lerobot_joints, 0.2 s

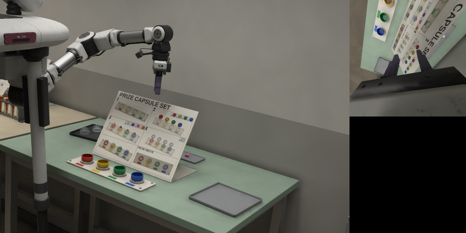R joints 2 118 78 87 62 102 -39, 550 -394 1192, 0 0 -100, 84 55 0, 46. Torso joints 665. Base. Camera -1146 -1322 1610, 87 43 -26, 46 -88 10
{"j1.pos": 1.9, "j2.pos": 118.2, "j3.pos": 77.5, "j4.pos": 87.3, "j5.pos": 61.6, "j6.pos": 102.4, "j7.pos": -38.6, "grip.pos": 42, "t1.pos": 665.0, "forward.pos": 0.0, "left.pos": 0.0, "turn_left.pos": 0.0}

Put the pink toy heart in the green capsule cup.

{"j1.pos": 2.1, "j2.pos": 117.9, "j3.pos": 77.9, "j4.pos": 86.8, "j5.pos": 61.8, "j6.pos": 102.3, "j7.pos": -38.2, "grip.pos": 42, "t1.pos": 665.0, "forward.pos": 9.0, "left.pos": -5.5, "turn_left.pos": 0.1}
